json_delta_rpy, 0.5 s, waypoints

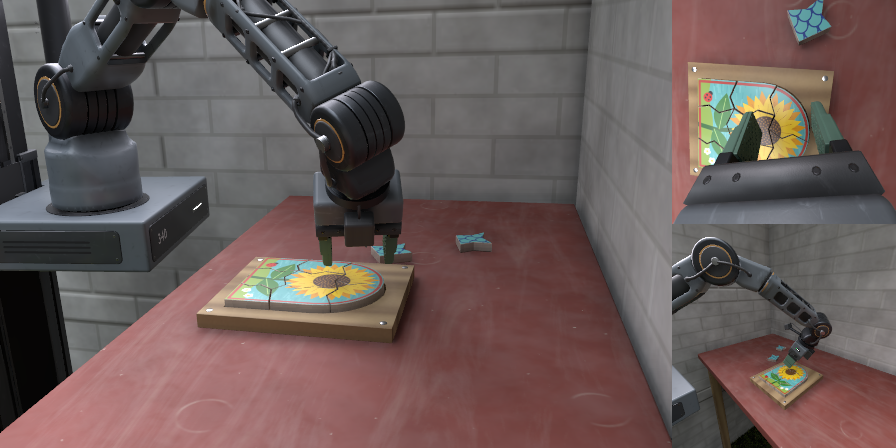R 499 -231 924, -6 53 -85, 99 12 0, 62. Camera 563 -967 1176, -12 95 -29, 99 11 -3

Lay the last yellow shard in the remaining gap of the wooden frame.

{"arm": {"position": {"x": -35.6, "y": 19.4, "z": 70.1}, "grip": 1.00}}
